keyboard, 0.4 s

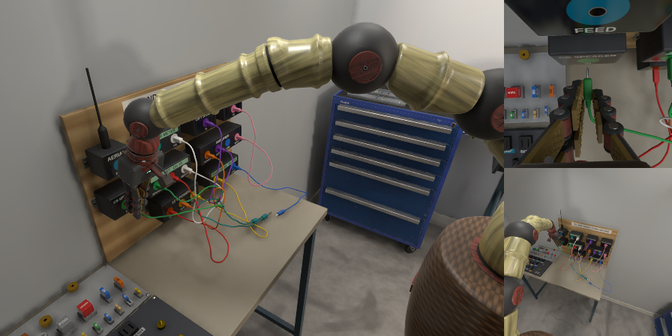R -287 517 662, -28 94 19, 56 0 83, 10. Camera 743, 0 52 86, 100 -1 0

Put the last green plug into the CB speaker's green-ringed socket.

> d1 w1 x10
